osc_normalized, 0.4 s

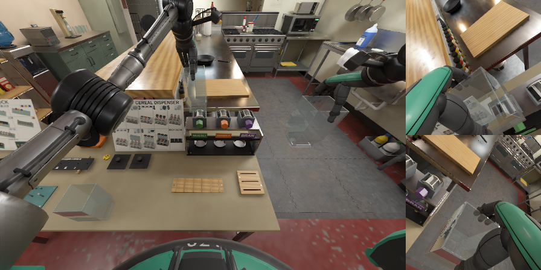R 464 -391 1200, -1 0 -100, 100 0 -1, 95, tips 15 -8 124, 21 105 124, 4 100 126, -12 100 122, -28 105 101. L 661 37 1236, -12 -6 -99, -99 0 12, 94, tips 16 8 124, 21 -103 124, 4 -99 126, -13 -99 123, -28 -105 101. Base. Head 0 45. Camera 88 -1 1458, 70 0 -72, 0 -100 0

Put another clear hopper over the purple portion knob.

[0.000, 0.000, 0.000, 0.000, 0.000, 0.000, -0.68, 0.000, 0.000, 0.000, 0.000, 0.000, 0.000, 0.000, 0.000, 0.000, 0.000, 0.000, 0.000, 0.000, 0.000, 0.000, 0.041, -0.036, -0.093, 0.002, 0.006, -0.003, -0.65, 0.000, 0.000, 0.000, 0.000, 0.000, 0.000, 0.000, 0.000, 0.000, 0.000, 0.000, 0.000, 0.000, 0.000, 0.000, 0.000, 0.000, 0.000, 0.000, 0.000]
